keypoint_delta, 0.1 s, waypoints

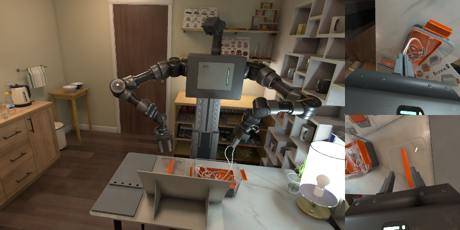R -19 665 1122, 22 93 -28, -95 27 14, 44. L 381 585 1064, -32 94 12, -2 12 -99, 3. Base. Camera 838, 1 36 93, 100 -3 0

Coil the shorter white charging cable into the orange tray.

R500500500501500500501500501 L475514501505502502499502493 B500500500
